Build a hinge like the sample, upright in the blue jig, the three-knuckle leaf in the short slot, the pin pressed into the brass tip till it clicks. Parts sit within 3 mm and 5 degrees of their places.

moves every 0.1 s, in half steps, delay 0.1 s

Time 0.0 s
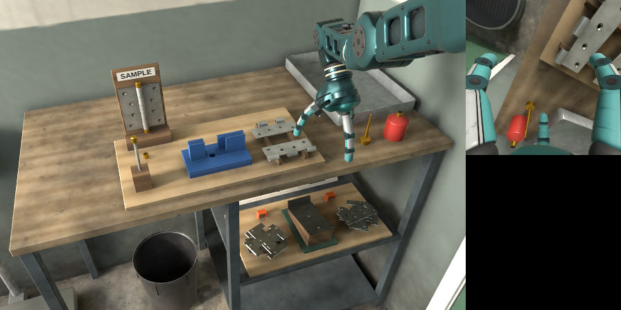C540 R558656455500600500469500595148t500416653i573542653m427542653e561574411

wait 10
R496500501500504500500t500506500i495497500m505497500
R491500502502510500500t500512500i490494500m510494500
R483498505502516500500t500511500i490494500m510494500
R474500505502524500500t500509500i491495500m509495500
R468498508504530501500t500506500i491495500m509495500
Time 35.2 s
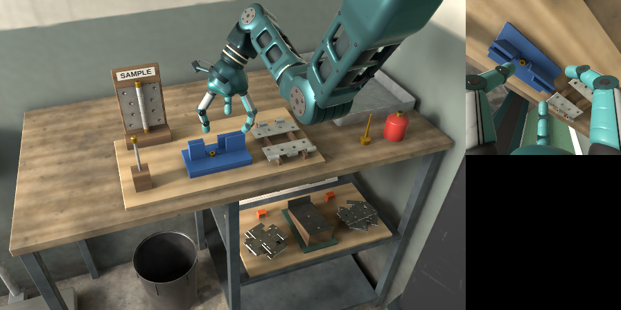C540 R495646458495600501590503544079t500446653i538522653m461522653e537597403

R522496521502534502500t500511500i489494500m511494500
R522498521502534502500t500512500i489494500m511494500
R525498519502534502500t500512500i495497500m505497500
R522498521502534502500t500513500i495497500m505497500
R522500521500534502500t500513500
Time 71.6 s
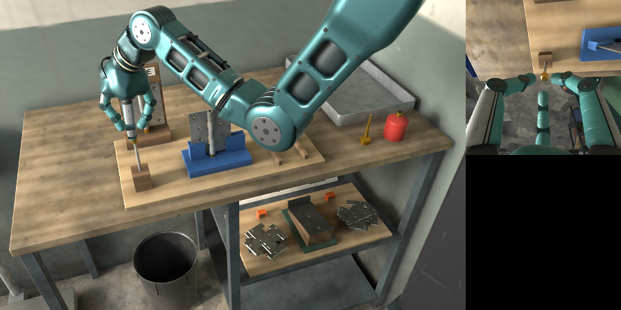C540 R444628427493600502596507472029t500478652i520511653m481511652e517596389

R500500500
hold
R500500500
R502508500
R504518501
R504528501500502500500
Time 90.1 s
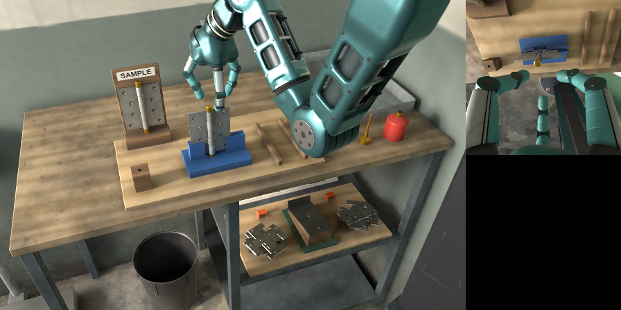C540 R491618439496600509596506472051t500466653i529517653m471517653e538603386

R544474435515500505500
R532480451512500502500
R520488469508500502500
R511496486
hold
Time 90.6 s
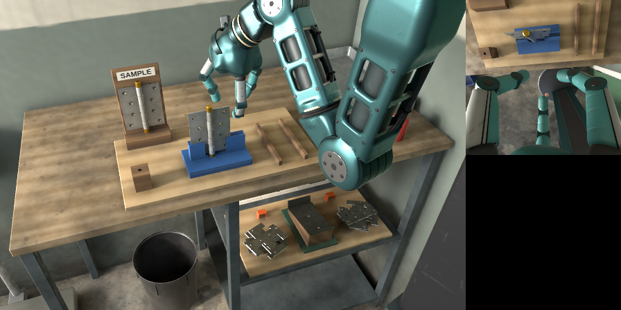C540 R498613428493598519595512473051t500466653i529517653m471517653e546605374

R500500502
hold
hold
hold
hold
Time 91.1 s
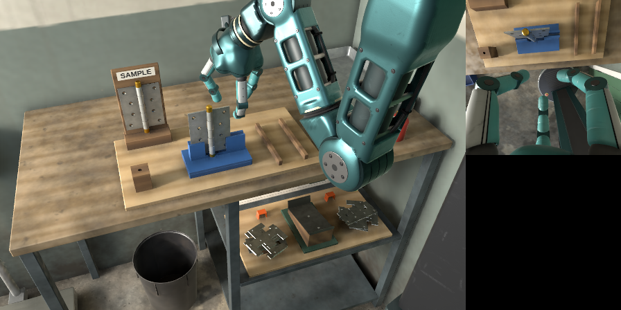C540 R498613428493598519595512473051t500466653i529517653m471517653e546605374

hold
hold
hold
hold
hold
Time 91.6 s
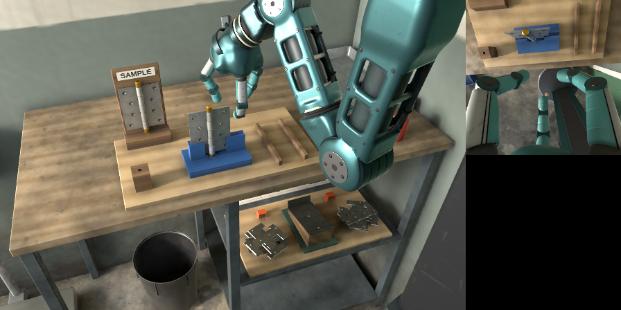C540 R498613429493598519595512473051t500466653i529517653m471517653e546605374

done
